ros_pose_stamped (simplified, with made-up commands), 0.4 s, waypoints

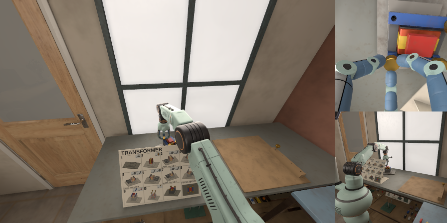R 673 145 114, 0 -1 -100, -100 4 0, 20, tips 0 -18 147, 16 9 146, -15 9 146. Base. Camera 57 198 734, 84 -11 -53, -13 -99 0
pose: {position: {x: 0.6731, y: 0.1453, z: 0.1140}, orientation: {x: 0.691, y: -0.722, z: 0.001, w: 0.003}}
gripper: {position: 0.0199}
thumb: {thumb_x: 0.0000, thumb_y: -0.0181, thumb_z: 0.1467}
index: {index_x: 0.0156, index_y: 0.0089, index_z: 0.1464}
middle: {middle_x: -0.0154, middle_y: 0.0088, middle_z: 0.1462}
base: {forward: 0.0000, left: 0.0000, turn_left: 0.000}

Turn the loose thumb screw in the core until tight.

pose: {position: {x: 0.6726, y: 0.1454, z: 0.1105}, orientation: {x: 0.536, y: -0.844, z: 0.001, w: 0.003}}
gripper: {position: 0.0024}
thumb: {thumb_x: 0.0000, thumb_y: -0.0131, thumb_z: 0.1446}
index: {index_x: 0.0086, index_y: 0.0049, index_z: 0.1434}
middle: {middle_x: -0.0094, middle_y: 0.0048, middle_z: 0.1432}
base: {forward: 0.0000, left: -0.0007, turn_left: 0.000}
